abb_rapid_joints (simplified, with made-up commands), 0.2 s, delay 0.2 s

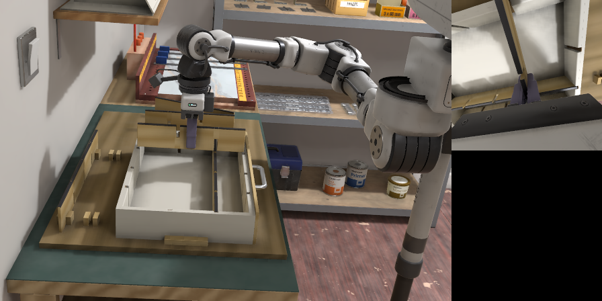R joints 83 96 -79 111 -80 99 -154, 644 -204 97, 0 0 -100, 6 -100 0, 5. Torso joints 607. Base. Camera 555 953 602, 1 -91 -41, -100 -4 7
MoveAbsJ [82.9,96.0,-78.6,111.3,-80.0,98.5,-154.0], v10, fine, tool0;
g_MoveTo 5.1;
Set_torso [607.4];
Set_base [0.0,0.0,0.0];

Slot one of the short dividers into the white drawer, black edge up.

MoveAbsJ [83.2,95.0,-80.0,111.9,-81.5,97.6,-154.0], v50, fine, tool0;
g_MoveTo 0.2;
